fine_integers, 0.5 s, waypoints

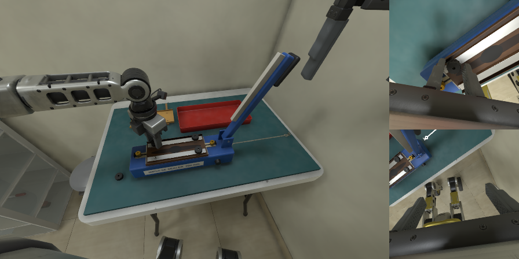R 358 -184 397, 0 0 -100, 0 -100 0, 110. L 400 195 110, 0 0 -100, -50 -87 0, 33. Base. Head 9 47. Camera 119 13 495, 67 11 -73, 16 -99 0
35844,-18419,39671,31409,6,-3,11000,39980,19453,10998,30343,-8054,17,3272,0,0,0,1595,8183

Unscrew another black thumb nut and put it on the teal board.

35889,-18365,39724,31409,8,2,11000,39981,19486,11030,21221,-23187,-20,3272,-33,-10,-8,1574,8162
